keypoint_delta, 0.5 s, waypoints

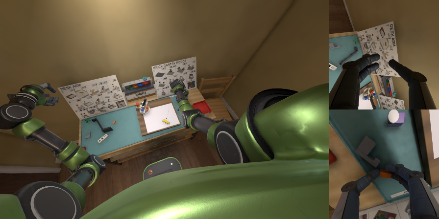R 160 868 587, 0 100 0, -100 0 2, 17, tips 0 -17 144, 12 12 145, -12 21 146. L -589 467 356, -28 76 59, 3 -61 79, 19, tips 0 19 145, 12 -18 146, -12 -18 146. Base. Camera 890, 0 87 50, 100 0 0

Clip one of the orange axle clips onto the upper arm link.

R499481499484500502518500501t500512496i500494497m500484494 L513525501500503497500497504t500499500i500500500m500500500 B500500500
